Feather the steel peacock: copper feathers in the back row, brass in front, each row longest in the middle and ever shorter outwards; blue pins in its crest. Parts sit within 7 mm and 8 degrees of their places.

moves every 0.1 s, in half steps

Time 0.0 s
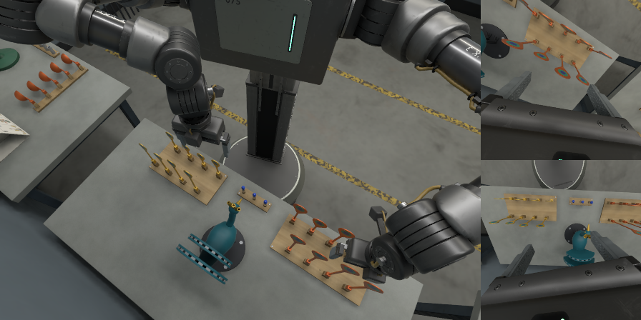C564 R472654337500600500595500467110e419555347 L563671265500600500595500468110e610580296

hold
B496500502
B484500508
B469500516
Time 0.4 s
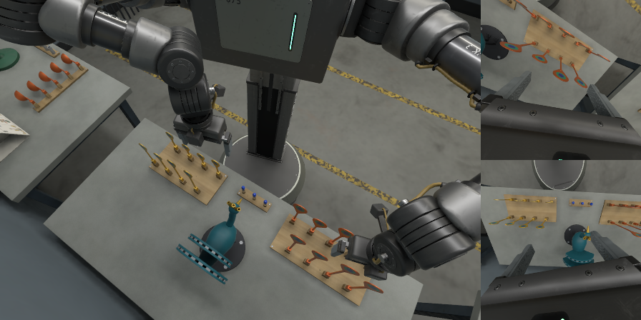C564 R473655338500600501595500468110e420555348 L564672266500600501595500468110e612580299

B455499524
L510492517 B447499529
B442498530
R504496509 B442498529
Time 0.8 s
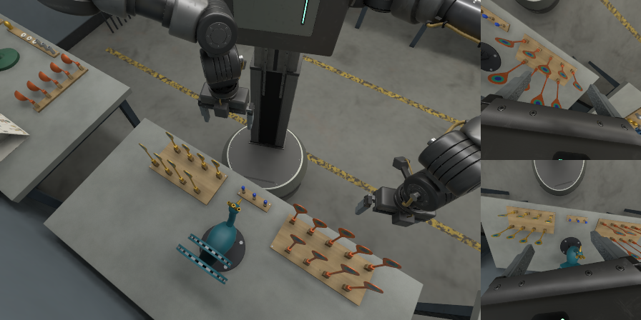C564 R489654359500600500597500477110e433555361 L587671297500600500597500477110e628580328

B448499526
B458499519
B471500514
L494504490 B485500507
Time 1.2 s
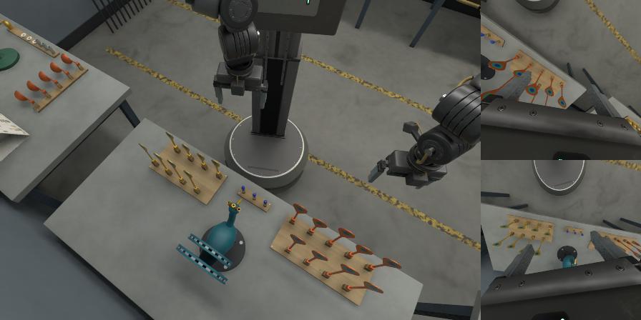C564 R496654373500600500598500482110e442555374 L597671315500600500598500482110e639580353

B495500496
R497502495 B494500482
B489500465
L493496502 B484501450
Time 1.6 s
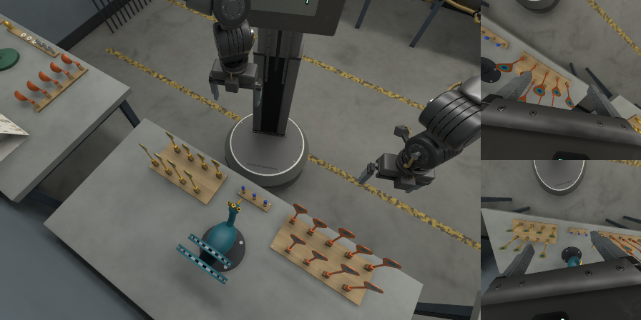C564 R493655376500600501597500477110e438555381 L591672314500600501597500478110e634580351

R495496511 L493492509 B480501439
R495496511 B477501432
L499498504 B476501430
B476502428
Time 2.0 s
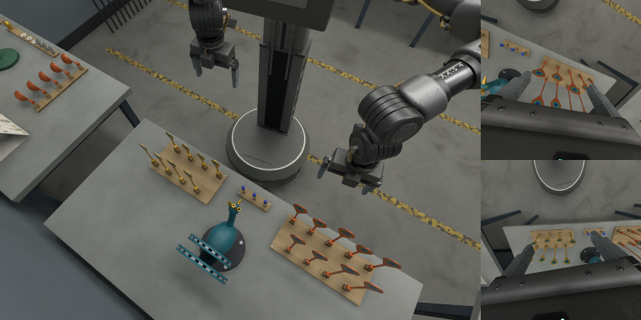C564 R477654398500600500590500457110e426555410 L559671316500600500590500457110e612580342

B477501431
B479501439
B483501450
R502500501 B488501462
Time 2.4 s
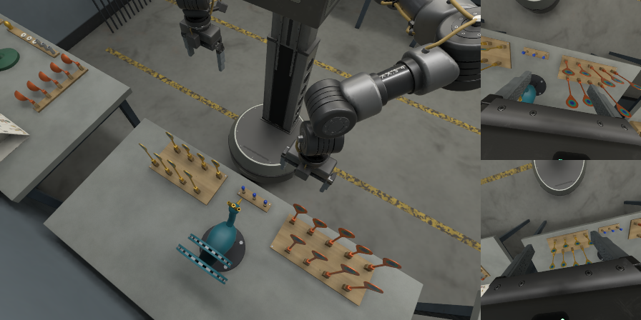C564 R469654417500600500581500442110e421555439 L535671321500600500581500442110e591580338

L502500499 B493500479
R502502492
L506504493
R504500495
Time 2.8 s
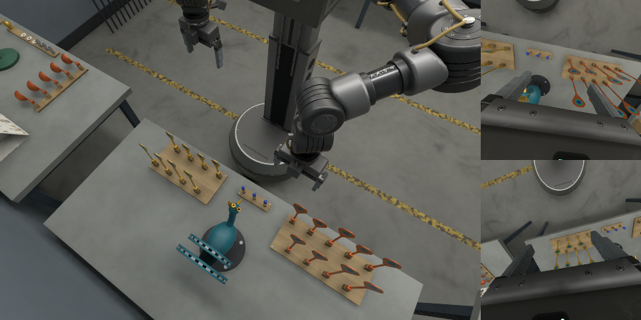C564 R468654418500600500580500440110e420555445 L533672322500600500580500440110e587580337

hold
hold
hold
hold
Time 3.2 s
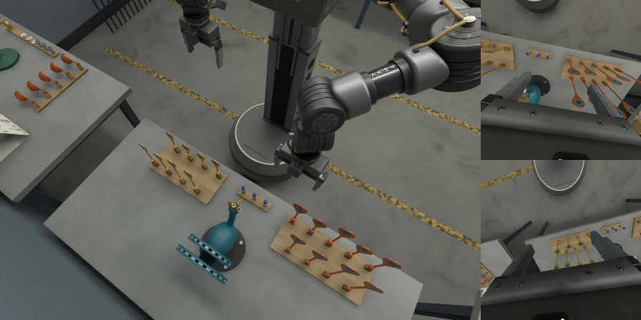C564 R468654419500600500580500440110e421555444 L533671322500600500580500440110e587580337

hold
hold
hold
R499498502 L499498502
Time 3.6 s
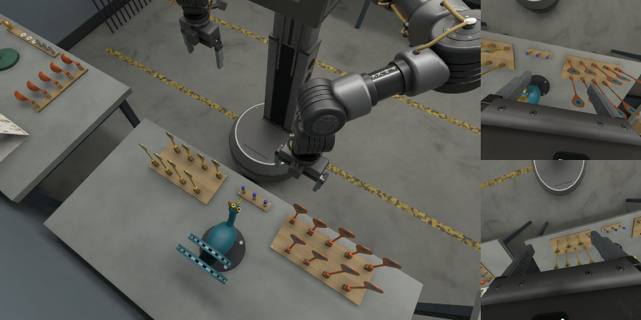C564 R468654418500600500580500440110e421555444 L533672322500600500580500440110e587580337

Re500502506 Le502504501
Re502504509 Le503508503
Re501506511 L500498500e503510503
Re502504513 Le503510503
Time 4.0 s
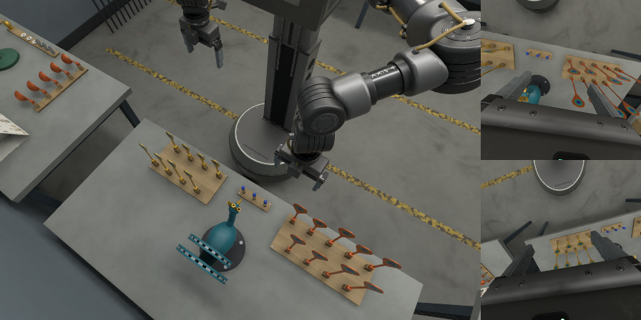C564 R468654418500600500580500440110e421556446 L533671322500600500580500440110e587581338

Re502508515 Le503512503
Re501510517 Le503514505
Re503510520 Le503516505
R500498500e502512521 Le503518505
